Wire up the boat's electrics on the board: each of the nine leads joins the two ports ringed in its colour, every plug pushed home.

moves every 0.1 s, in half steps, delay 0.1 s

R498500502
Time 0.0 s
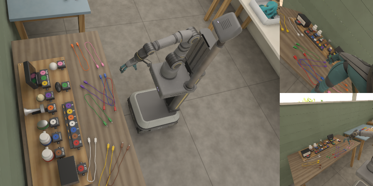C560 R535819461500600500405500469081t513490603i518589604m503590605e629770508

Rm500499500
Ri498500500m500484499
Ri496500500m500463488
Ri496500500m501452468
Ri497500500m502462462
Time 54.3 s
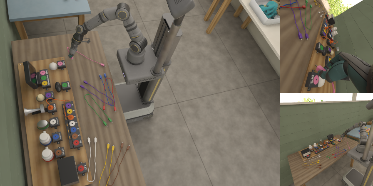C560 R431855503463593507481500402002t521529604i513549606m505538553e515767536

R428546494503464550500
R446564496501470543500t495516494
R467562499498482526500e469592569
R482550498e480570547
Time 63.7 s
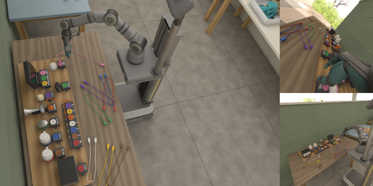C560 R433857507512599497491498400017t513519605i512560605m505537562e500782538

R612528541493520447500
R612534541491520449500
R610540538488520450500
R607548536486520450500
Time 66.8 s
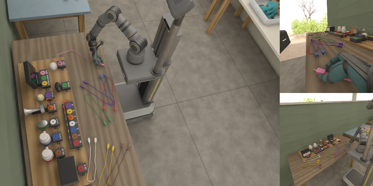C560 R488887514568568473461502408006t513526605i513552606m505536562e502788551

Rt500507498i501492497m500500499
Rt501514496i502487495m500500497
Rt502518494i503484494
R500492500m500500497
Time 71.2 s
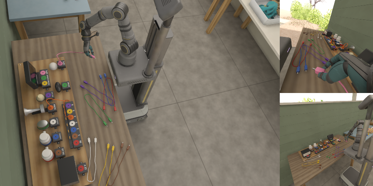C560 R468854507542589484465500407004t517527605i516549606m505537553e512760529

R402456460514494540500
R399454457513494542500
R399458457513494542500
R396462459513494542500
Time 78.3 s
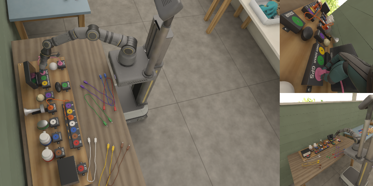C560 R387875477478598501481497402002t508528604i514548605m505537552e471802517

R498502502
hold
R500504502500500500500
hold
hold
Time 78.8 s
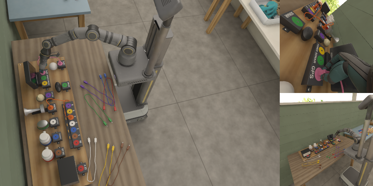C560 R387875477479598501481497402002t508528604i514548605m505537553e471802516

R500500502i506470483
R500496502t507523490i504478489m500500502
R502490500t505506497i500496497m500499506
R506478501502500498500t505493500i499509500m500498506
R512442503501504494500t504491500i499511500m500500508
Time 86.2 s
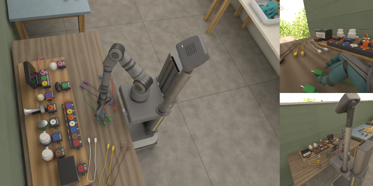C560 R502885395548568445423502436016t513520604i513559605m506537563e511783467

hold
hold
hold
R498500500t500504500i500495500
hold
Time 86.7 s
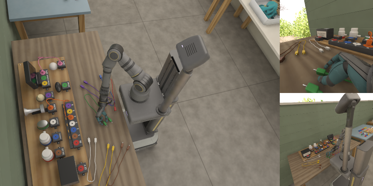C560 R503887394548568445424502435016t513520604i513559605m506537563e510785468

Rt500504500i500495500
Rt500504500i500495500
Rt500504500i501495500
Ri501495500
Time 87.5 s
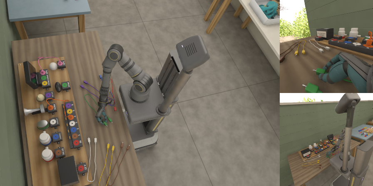C560 R503887393548568445424502435005t513526605i513551606m506537562e510785468

R500492500t502517494i503485493
R500476500i503484494m500500497
R497448503507492508500m500500497
R492414507517482518500i502485494
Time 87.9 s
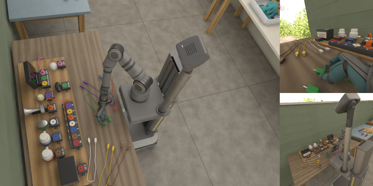C560 R503883394548569446424502435003t513528604i514550605m506537559e513780466

R486400519527472526500m500500497
R475404540530466531500
R460422563529464535500
R448442581527464536500m500500498
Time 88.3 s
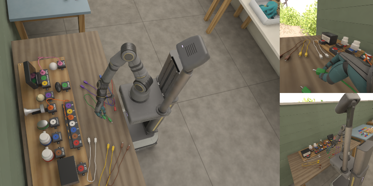C560 R499868399543584466436501423003t513527604i513549605m506537556e528764455

R443458592525466538500
R441470596523466538500
R440476598520466539500m500500498
R440480598520464541500
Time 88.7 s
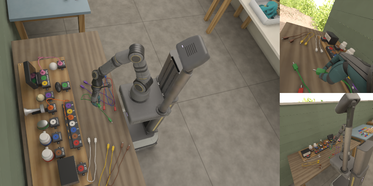C560 R487860419523597490457501410003t513527604i513549605m506537554e538758450

R440482598517464543500
R439482595513466544500
R433482592511466545500
R424482586509466545500
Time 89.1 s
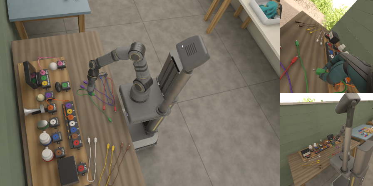C560 R477857435499600500476500403003t513527604i513549605m506537553e539758452

R416484576507464544500
R408486566504466546500
R401488552500466547500
R393490541498466547500
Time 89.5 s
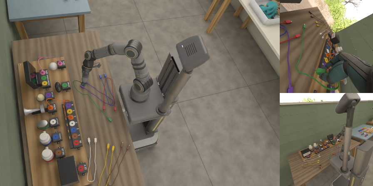C560 R457854450467594499501500400003t513527604i513549605m506537553e532764462

R391500532496466546500
R390516528494466546500
R403540522493468543500
R425566517492472537500
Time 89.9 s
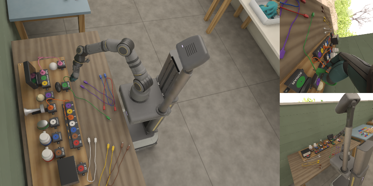C560 R439855455445583488521500402003t513527604i513549605m506537553e524773470

R451572510492480527500e462590551
R472562504e479570541
R485540501e492544527
R494520499500500502500
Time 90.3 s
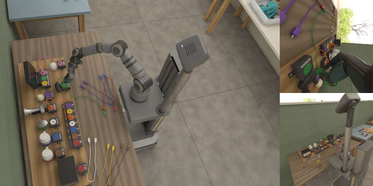C560 R430866457436573478532500405003t513527604i513549605m506537553e516789480

hold
R500500500
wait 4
R500504500
R500510500
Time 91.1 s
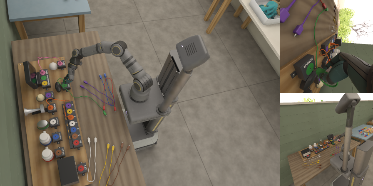C560 R429868457435573478532500405003t513527604i513549605m506537553e516792481

R500512500e502512511
R500512498e503514513
R500512498e503514513
R500512498500500498500e500514508
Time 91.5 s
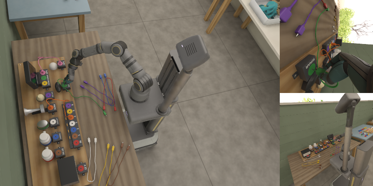C560 R429870457435573478532500405003t513527604i513549605m506537553e516793483

R498508500505500487500e491508494
R498502500510500473500e478502477
R496500499512500464500
R494500499515500460500
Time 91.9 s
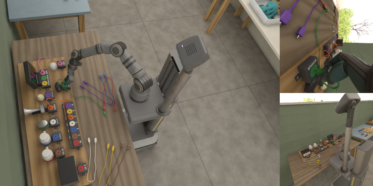C560 R430871456441578479532500405003t513527604i513549605m506537553e514795482

R494502499515500460500
R494502499515500460500
R494500499515500460500
R494500499515500460500
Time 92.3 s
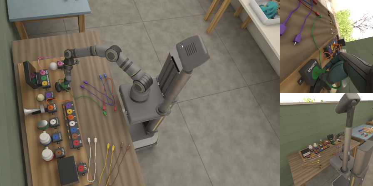C560 R429872457462592487532500405003t513528604i513549605m506537553e507798474

R496500499510500471500
hold
R502500500
hold
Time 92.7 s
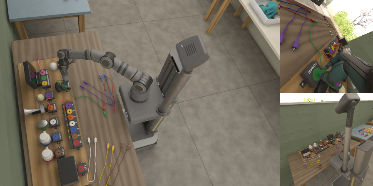C560 R429872456480598493532500405003t513528604i513550605m506537553e501806467

hold
hold
hold
hold
hold
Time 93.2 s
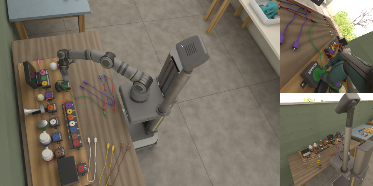C560 R429872456480598493532500405003t512528604i513549605m506537553e501806467

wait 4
R500504500t503519493i504481492m500501500
R498510500t504528487i506473485
R500516502495500497500t504529487i506472485
R501516504493500496500t504529486
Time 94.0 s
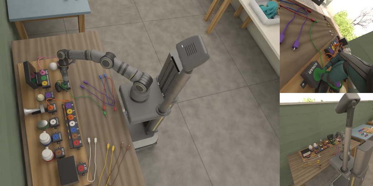C560 R429873456480598493532500405003t512528604i513549605m506538553e501806467

R503518503497500497500i506472485
R504516501502500500500
R502516502498500500500
R499516504493500496500
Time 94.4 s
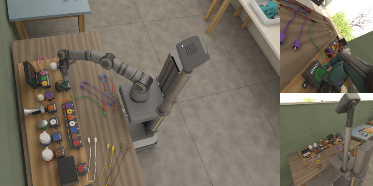C560 R429875457481598491532497405003t509528604i513549605m506538552e500809468

R498518502497500497500
R498518498506500499500
R503518497510500502500
R504518499510500502500
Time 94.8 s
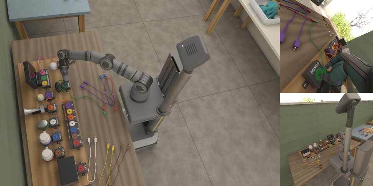C560 R429875457481598490532496405002t509529603i513549605m506538553e500811467

R504512499
R500504498502498498500
hold
R500504500t508529486i506471484
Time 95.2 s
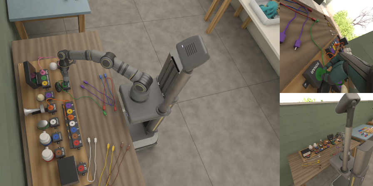C560 R429875457480598493532499405002t508529603i513549605m506538553e501807468

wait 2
R500502500
R500496500t506521492i504479490m500500502
R500490500t505504499i501496498m500499503
R502478500500502498500t504492501i500508500m499499508
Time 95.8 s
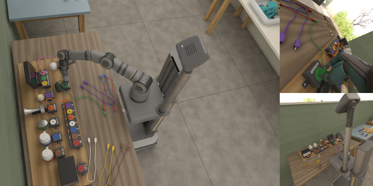C560 R429874457481598493532499405003t509528604i513549605m506538554e500808468

R508444502501506496500t503491501i499510500m499499505
R512410503504512493500t503490500i499511500m499500504
R514398503505518485500t501494500i499506500m500500502
R512400503507524479500t500498500i500501500m500500502
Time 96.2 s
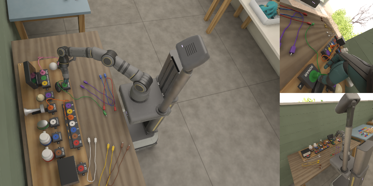C560 R431863457484599495528500404016t513519604i513560605m505537560e502801468

R509406504505528477500
R509414504505528478500m500500502
R508442502501520484500t500501500
hold
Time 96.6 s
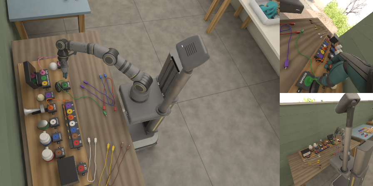C560 R433846458497600500511500401017t513518604i513560605m505537562e504794466

R500494500
hold
hold
hold
hold
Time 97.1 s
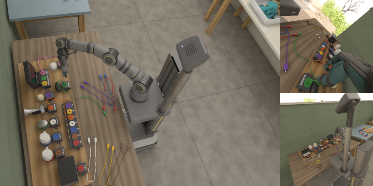C560 R433845458499600500508500400017t513519604i513560605m505537562e504794465

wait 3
B496502500
B486509500
R504498499 B473518500
B465524501
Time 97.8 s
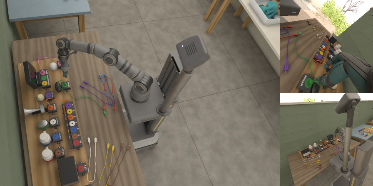C560 R435845458499600500508500400017t513519604i513560605m505537562e507794465

B464525501
R500500500 B471520500
B483511500
hold
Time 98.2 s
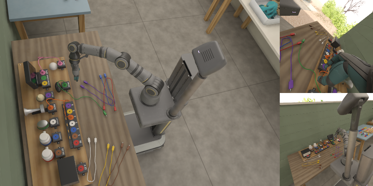C560 R454844452499600500509500400017t513519604i513560605m505537562e524794460

hold
hold
hold
hold
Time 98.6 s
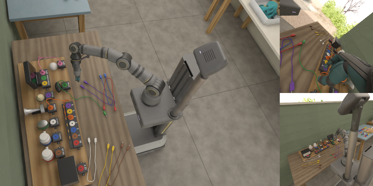C560 R454845452499600500509500400017t513519604i513560605m505537562e525794460

hold
R502500498500502498500
R512506490500508492500
R525514481501518486500
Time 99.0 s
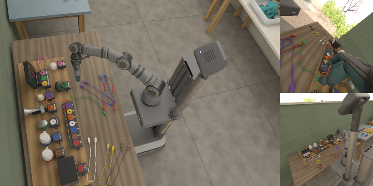C560 R455845452500600500508500400017t513519604i513560605m505537562e525793460

R544524467499532475500
R559532455497542465500
R568538451494548460500
R570540450492548459500
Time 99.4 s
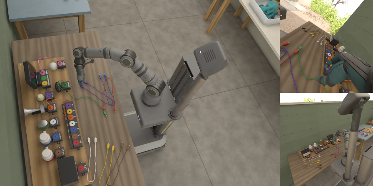C560 R465851444520598496483499401017t513519604i513560605m505537562e531783460

R570540452490548461500
R570540452486548462500
R569544454481550463500
R569546454479550465500
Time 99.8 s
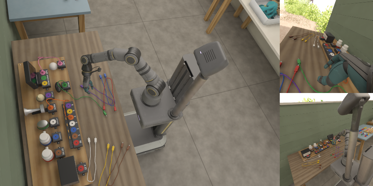C560 R477857436537591482456500410017t513519604i513560605m505537562e536778459

R565552455477548466500
R560558458474548468500
R551564464473544472500
R541568470476540477500
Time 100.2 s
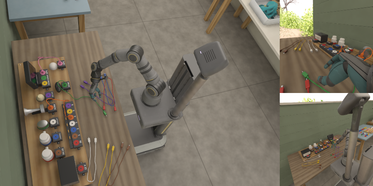C560 R490867427546577455430499428017t513519604i513560605m505537562e539777462

R528562475485526484500
R518552481
R508530490
R503514495500500500500
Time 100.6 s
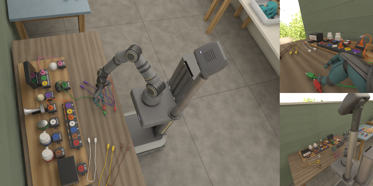C560 R495878422544568442420500440017t513519604i513560605m505537562e537782468

hold
hold
hold
R509508488500504500500
R520520476502508498500
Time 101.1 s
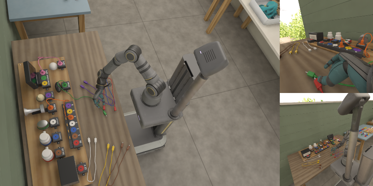C560 R495879421544568441420500440017t513519604i513560605m505537562e537783469

R528532463503512497500
R529538459503512497500
R524534466
R515524479500504500500
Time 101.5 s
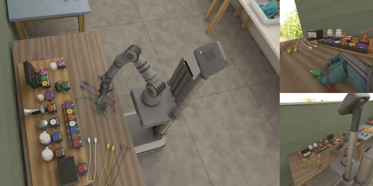C560 R500885415541568440416502445017t513519604i513560605m505537562e537785470

R506512489
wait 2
R500500500
hold
Rt500502500i500498500
Rt500505500i500496500
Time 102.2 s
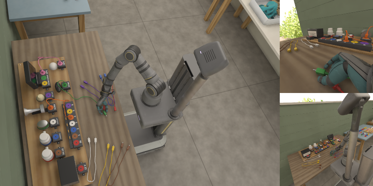C560 R501887413541568439416502446016t513519604i513560605m505537562e536787471

hold
Rt500504500i500496500
Rt500504500i500496500
Ri500496500
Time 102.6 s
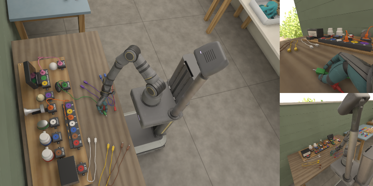C560 R501887413541568439416502446010t513524604i513556605m505537562e536787471

Rt500504500i500496500
Rt500504500i500496500
Rt499504500i500495500
Rt500503499i500496499
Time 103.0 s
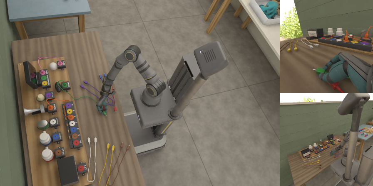C560 R501887413541568439416502446005t513527605i513552606m505537563e536787471

Rt501509497i502490497m500500498
Rt502515494i503485493m500500497
R500498500t502516494i503485494
R500486500t501517494i502484494m500500497
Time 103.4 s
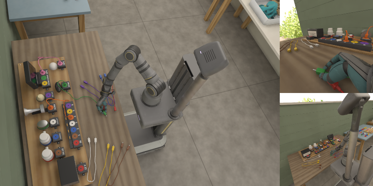C560 R501887413541568439416502446003t513528604i514550605m505537561e536787471

R498466500502498502500m500500497
R498434498509492508500
R498406498517484514500m500500497
R501394496521480517500
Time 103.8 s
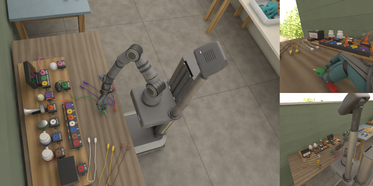C560 R501879413540571443417501444003t513528604i513550605m505537558e539782469

R501396496521480519500
R501400496519480518500t502516494m500500498
R501410496517482516500
R501440496510488510500
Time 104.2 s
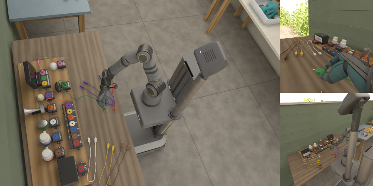C560 R501860413537583458425500434003t513528604i513550605m505537555e551765456

R500472498m500501498
hold
R498500502500500500500
hold
hold
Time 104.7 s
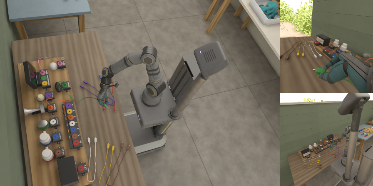C560 R501855413536585462427500431003t513529604i513551605m505538553e556760450

R500500500 B505496500
B515488500
B526480500
B534473500
